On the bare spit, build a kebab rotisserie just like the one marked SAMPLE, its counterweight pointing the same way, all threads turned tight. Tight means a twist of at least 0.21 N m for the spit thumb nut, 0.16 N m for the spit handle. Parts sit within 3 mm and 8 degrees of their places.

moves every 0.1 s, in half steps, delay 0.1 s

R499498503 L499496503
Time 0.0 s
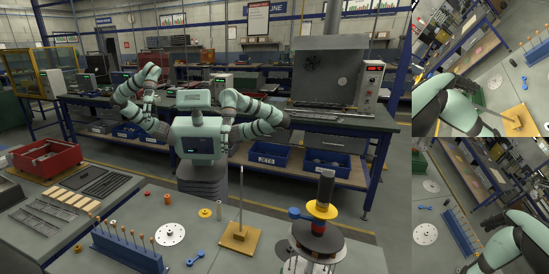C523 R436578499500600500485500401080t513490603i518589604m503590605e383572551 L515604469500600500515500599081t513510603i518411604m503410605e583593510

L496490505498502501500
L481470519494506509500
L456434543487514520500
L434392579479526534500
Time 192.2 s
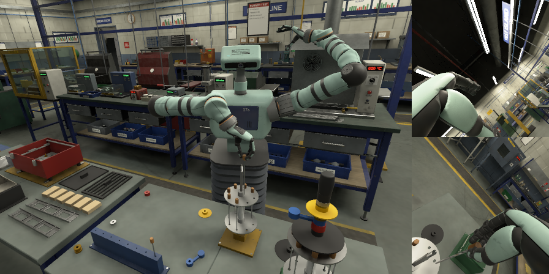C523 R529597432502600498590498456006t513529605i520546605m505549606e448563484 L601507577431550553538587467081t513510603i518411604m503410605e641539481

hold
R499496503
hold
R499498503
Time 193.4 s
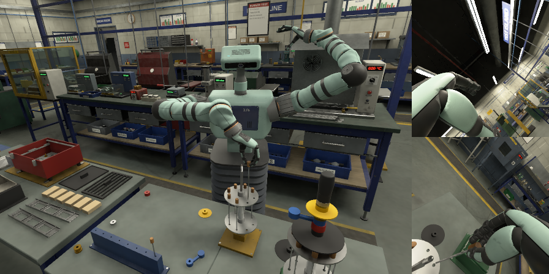C523 R533603429501600500590499456006t513529605i520546605m505549606e453567481 L601507577431550553538587467081t513510603i518411604m503410605e641539481

R498514504
R498510504
R499506503
hold
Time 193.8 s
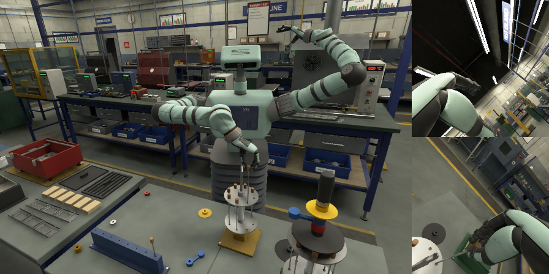C523 R533607429501600499590499456006t513529605i520546605m505549606e452569481 L600507577431550553538587467081t513510603i518411604m503410605e641539481

hold
hold
R498512504
R497532502
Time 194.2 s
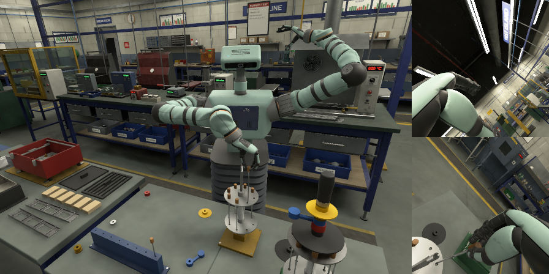C523 R533608429501600499590499456006t513529605i520546605m505549606e452569481 L601507577431550553538587467081t513510603i518411604m503410605e641539481

R497550502
R498562504499500503500
R498566504
R498566504
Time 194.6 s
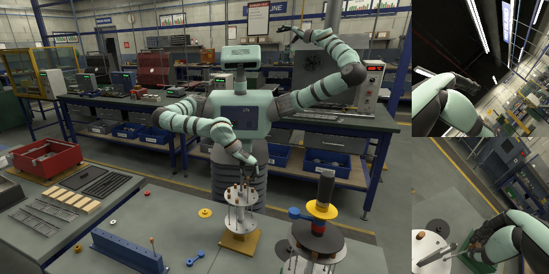C523 R533620429500600499590500456006t513529605i520546605m505549606e452575480 L600507577431550553538587467081t513510603i518411604m503410605e641539481

R498566504
R498564501
R498552501
R498538504
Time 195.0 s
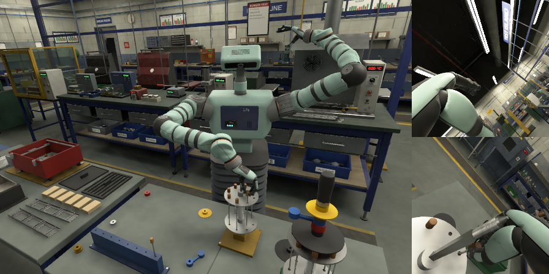C523 R533635429500600500590500456006t513529605i520546605m505549606e452584480 L601507577431550553538587467081t513510603i518411604m503410605e641539481

R498524504
R498512504e502504499
R499504503e502498499
hold
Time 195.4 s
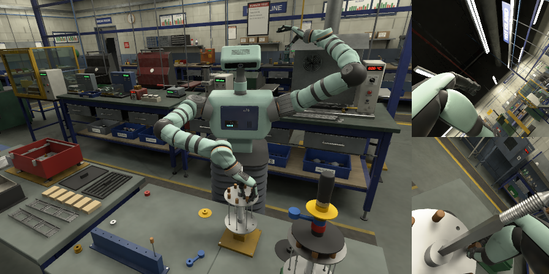C523 R533640429500600499590500456006t513529605i520546605m505549606e452588480 L601507577431550553538587467081t513510603i518411604m503410605e641539481

hold
hold
R498502504
R498506504t499504499m500497499
Rt500501500m500499500
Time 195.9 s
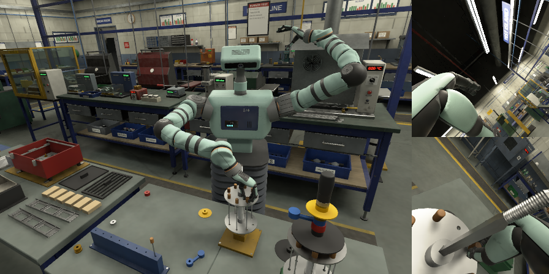C523 R533641429500600499590500456006t513529605i520546605m505549606e452588480 L601507577431550553538587467081t513510603i518411604m503410605e641539481

R498498501t500499500i500501500m500501500
R498496501t500499500i500502500m500501500
Rt500498500i500503500m500502500
Rt500498500i500503500m500502500
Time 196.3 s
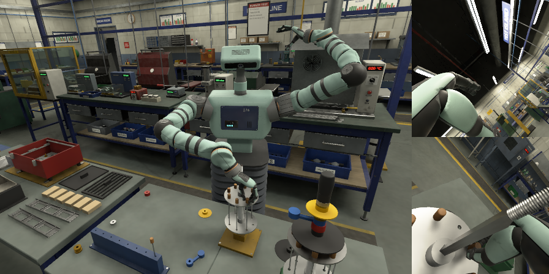C523 R533642429500600499590500456009t512527605i520547605m505550607e452588480 L601507577431550553538587467081t513510603i518411604m503410605e641539481

Rt500495499i500506500m500505499
Rt500494499i500508500m500507499
Rt500496499i500507500m500505499
hold
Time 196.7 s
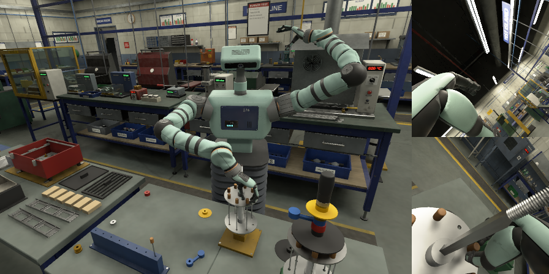C523 R533642429500600499590500456020t512522604i520554605m505556606e452588480 L601507577431550553538587467081t513510603i518411604m503410605e641539481

hold
R499474503
R499448498
R498436482
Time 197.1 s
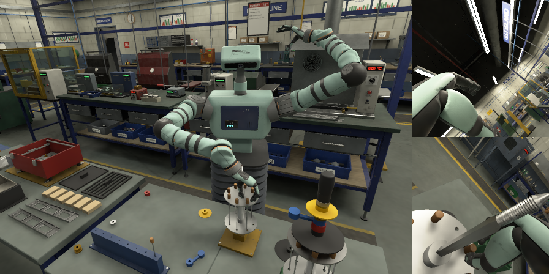C523 R533638429500600499590500456023t512521604i520557605m505557605e452587480 L601507577431550553538587467081t513510603i518411604m503410605e641539481

R493438466500502500500
R461468468500508500500
R425500474500514500500
R405516479500516500500
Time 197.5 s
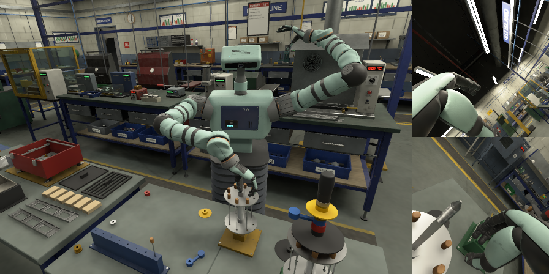C523 R527629422500600500588500452023t512521604i520557605m505557605e452582480 L601507577431550553538587467081t513510603i518411604m503410605e641539481

R400518482500516500500
R401518481500516500500
R403518480500514500500
R403518480500514500500e465508524
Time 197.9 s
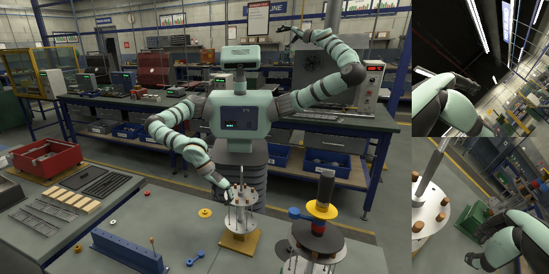C523 R506634417500600500581499442023t512521604i520557605m505557605e442585485 L600507577431550553538587467081t513510603i518411604m503410605e641539481

R404518482500516500500
R403518480498516501500
R403518480498516501500
R404518482501516502500
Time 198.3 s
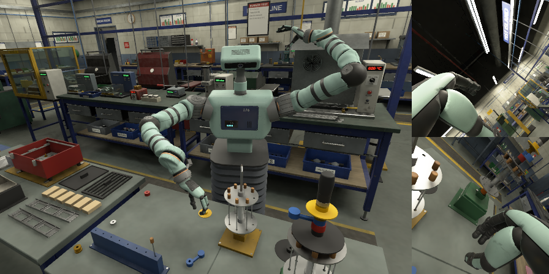C523 R485639412500600499574499433023t512521604i520557605m505557605e434588491 L600507577431550553538587467081t513510603i518411604m503410605e641539481

R404518482501516502500
R405518479500516500500
R405518479500516500500
R406518481499516503500
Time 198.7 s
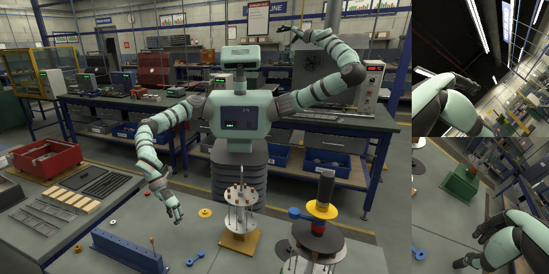C523 R463643407501600500565500424023t512521604i520557605m505557605e431591494 L600507577431550553538587467081t513510603i518411604m503410605e641539481

R408518481499516503500
R424514484498514501500
R443510488498510501500
R471502495
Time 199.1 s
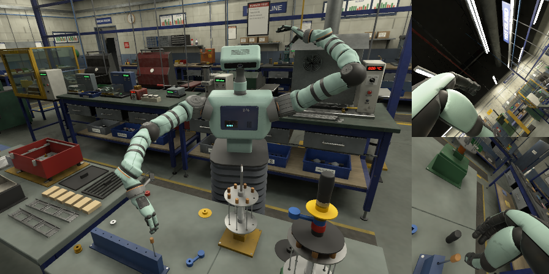C523 R445647403501600500557500418023t512521604i520557605m505557605e433595493 L600507577431550553538587467081t513510603i518411604m503410605e641539481

hold
R501496502
hold
R502500503
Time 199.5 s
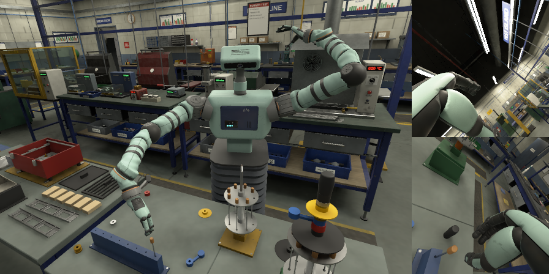C523 R442648403500600500556500417023t512521604i520557605m505557605e434595492 L600507577431550553538587467081t513510603i518411604m503410605e641539481

R509520506
R514540510e501514502
R512544509500502500500
R510538508t500502500i500497500m500497500
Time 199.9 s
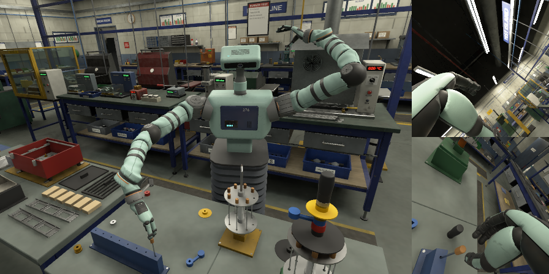C523 R444654404500600500556500417023t512521604i520557605m505557605e434597493 L600507577431550553538587467081t513510603i518411604m503410605e641539481

R506532506t500504500i500495500m500495500
R502526503m500495500
R499514503t500504501i500495500m500494500
Ri500495500m500494500
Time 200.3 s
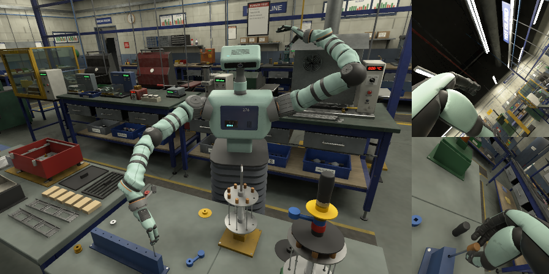C523 R445661404500600500555500417015t512525604i520553605m505553606e435601493 L600507577431550553538587467081t513510603i518411604m503410605e641539481

Rt500504500i500495500m500494500
Rt500506500i500495500m500494500
Rt500505500i500494500m500494500
Rt500503499i499498499m500498499
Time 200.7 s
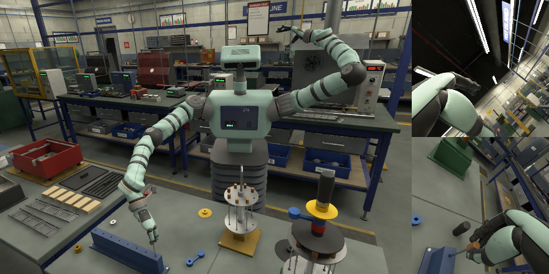C523 R445661404500600500555500417007t513528605i521548606m505546606e435601493 L600507577431550553538587467081t513510603i518411604m503410605e641539481

Rt501505498
Rm500499498
hold
Rt500504499
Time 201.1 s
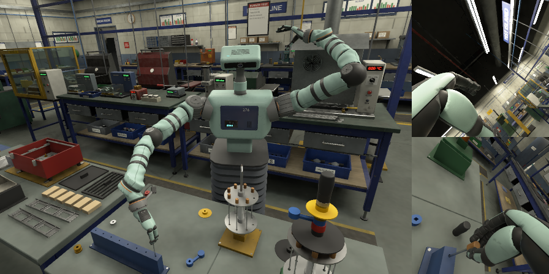C523 R445661404500600500555500417006t513528605i520548605m505546606e435601493 L600507577431550553538587467081t513510603i518411604m503410605e641539481

hold
hold
hold
R501498502
hold
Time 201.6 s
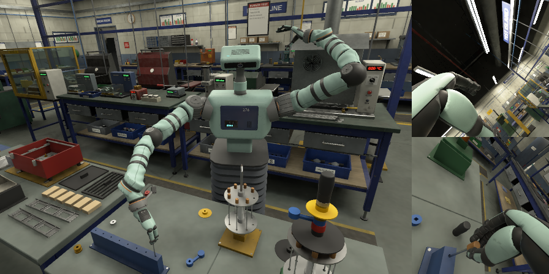C523 R445661404500600500555500417006t513528605i520548605m505546606e435601493 L600507577431550553538587467081t513510603i518411604m503410605e641539481

R502496503
R502496503
hold
hold
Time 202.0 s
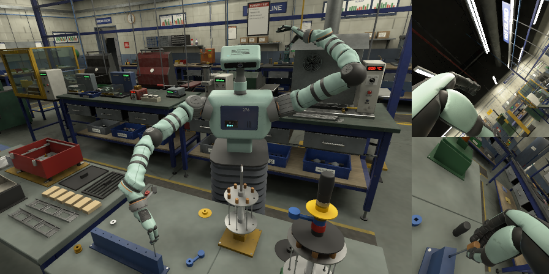C523 R445662404500600500555500417006t513528605i520548605m505546605e435601493 L600507577431550553538587467081t513510603i518411604m503410605e641539481

R501478502
R501456502
R499436503
R499422503
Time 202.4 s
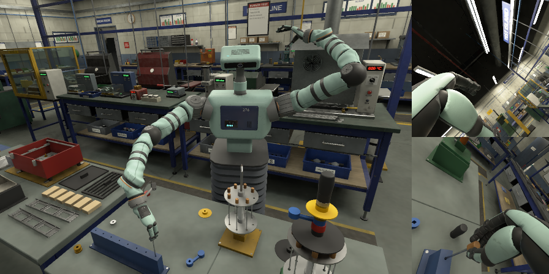C523 R445656404500600500555500417006t513528605i520548605m505546605e434599493 L600507577431550553538587467081t513510603i518411604m503410605e641539481

R502414503
R502418503
R499432503
R498448501
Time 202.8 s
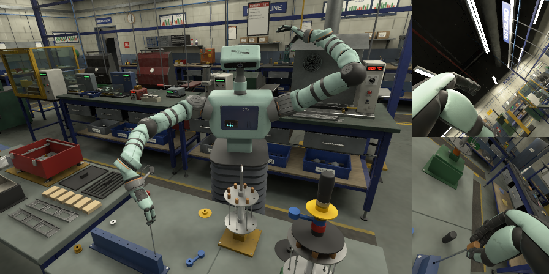C523 R445638404500600500555500417006t513528605i520548605m505546605e430591495 L600507578431550553538587467081t513510603i518411604m503410605e641539481

R501470502
hold
hold
hold
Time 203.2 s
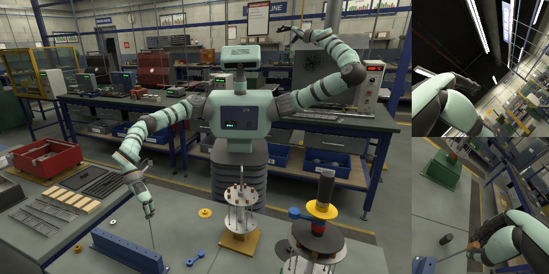C523 R445633404500600500555500417006t513528605i520548605m505546605e430587495 L600507577431550553538587467081t513510603i518411604m503410605e641539481

B500503498
B500513491
B500527481
B500540471
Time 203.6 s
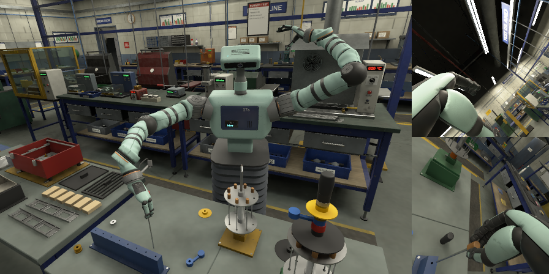C523 R445634405500600500554500416006t513528605i520548605m505546605e432587496 L601507577432550554538586467081t513510603i518411604m503410605e643539480

B501550464
B501556460
B501559458
B501559458
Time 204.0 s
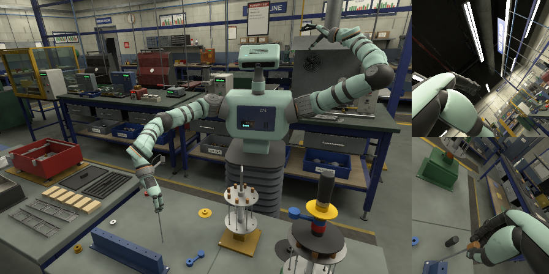C523 R452633411500600500545500411006t513528605i520548605m505546605e447587502 L626507565438550560533587463081t513510603i518411604m503410605e655540465

B501555461
B501547466
B501537474
Rt499504498 B500524483
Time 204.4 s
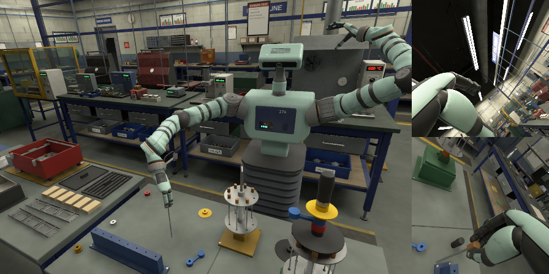C523 R460633417500600500533500406006t513528605i520548605m505546605e465588509 L653507547446550568528587459081t513510603i518411604m503410605e667539447

R493498507 B500510493
hold
hold
hold
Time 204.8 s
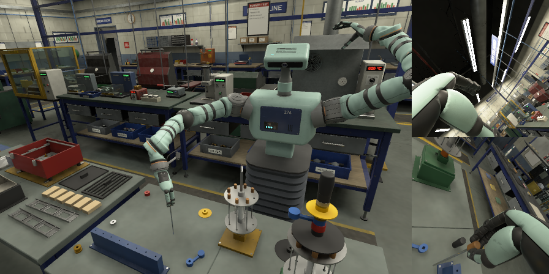C523 R461634418500600500531500405006t512528604i520548605m505547606e470588510 L656507545448550569528586458081t513510603i518411604m503410605e670539442

hold
hold
hold
hold
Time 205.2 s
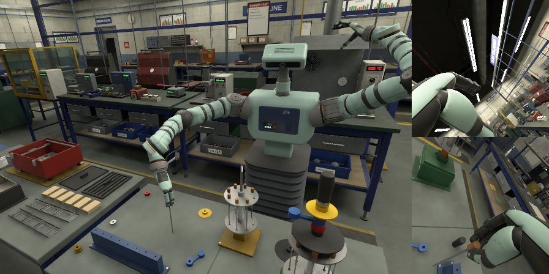C523 R461633418500600500532500405006t512528604i520548605m505547606e470587510 L656507545448550569528587458081t513510603i518411604m503410605e670539442

hold
hold
R499474503500504500500
R504448502500506500500
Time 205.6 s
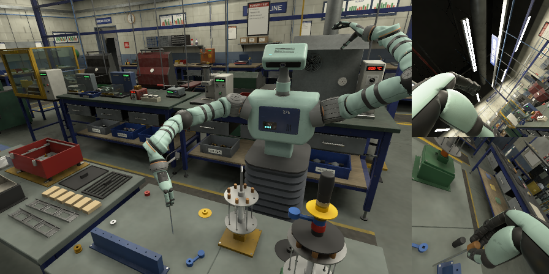C523 R461633418500600500531500405006t512528604i520548605m505547606e470587510 L656507545448550569528587458081t513510603i518411604m503410605e670539442

R520430506500510500500
R540426511500512500500
R561436514500512500500
R580448519500512500500
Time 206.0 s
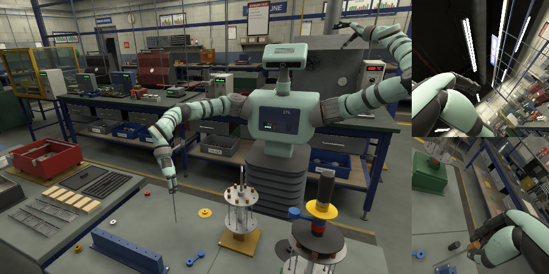C523 R467619419500600500523500403006t512528604i520548605m505547606e468580513 L656507545448550569528587458081t513510603i518411604m503410605e670539442

R590454520500514500500t501503500
R593456520501514497500
R591456521501512497500e508452505
R590454520500512500500e510452501
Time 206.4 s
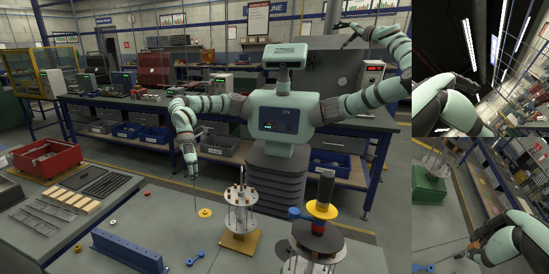C523 R486609424500600500513500401007t512528605i520548605m505546605e466571518 L656507545448550569528587458081t513510603i518411604m503410605e670539442

R592454519500512500500
R593456520502512499500
R591452521502514499500
R591456521501514497500
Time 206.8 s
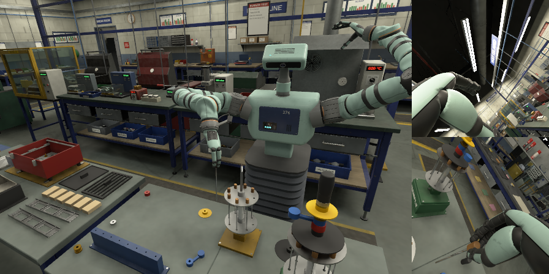C523 R506600428499600500503500400007t513528605i520548605m505546605e469561516 L656507545448550569528587458081t513510603i518411604m503410605e670540442

R591456521499512498500
R590454520500512500500
R590454520502514499500
R588460521502514499500
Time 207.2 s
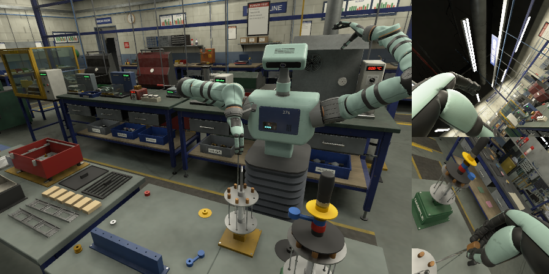C523 R526590432500600500493500400007t513528605i520548605m505546605e477550511 L656507545448550569528587458081t513510603i518411604m503410605e670540442

R572484517500512500500
R553510514500512500500
R529532508499510498500
R505542504499508498500
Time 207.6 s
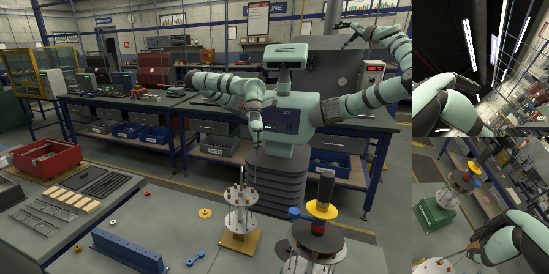C523 R541590435500600500483500401007t513528605i520548605m505546605e486542506 L656507545448550569528587458081t513510603i518411604m503410605e670540442

R498530504
hold
hold
hold
